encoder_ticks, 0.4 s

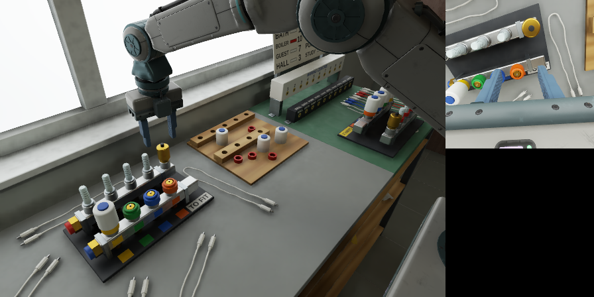R joints -25 51 -14 61 11 66 22, 695 204 203, 5 -1 -100, -16 -99 0, 54. Torso joints 554. Base. Camera 188 502 571, 58 -58 -58, -71 -70 0
1761,2627,1887,2745,2168,2802,2297,54,554,0,0,2048

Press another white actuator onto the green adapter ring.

1889,2630,1908,2773,2162,2739,2127,54,554,0,0,2048
